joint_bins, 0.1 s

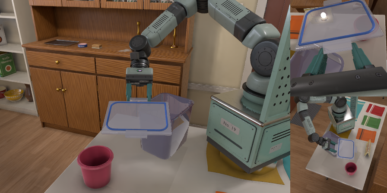R joints -1 59 57 109 -1 46 75, 206 349 214, -65 34 -67, 46 89 0, 59. Camera -423 649 552, 81 -42 -42, -45 -89 1

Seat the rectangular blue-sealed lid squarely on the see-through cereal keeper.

125 131 128 116 122 149 118 133
